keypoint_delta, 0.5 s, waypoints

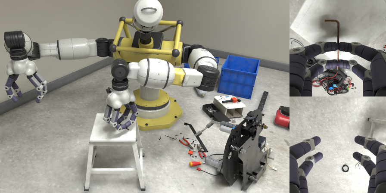R -662 710 1254, 0 100 0, 100 0 -2, 105, tips 29 -65 234, 29 65 235, -29 65 235, -29 -65 235. L -114 806 1109, 0 100 -1, 72 1 69, 0, tips 29 11 210, 29 -10 210, -29 -10 210, -29 11 211. Camera 1221, 1 49 87, 100 -2 0

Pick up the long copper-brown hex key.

R500500500495501500504501500t500500500i500500500m500500500r500500500 L595469481485499514514500501t500486490i500525484m500524484r500475483
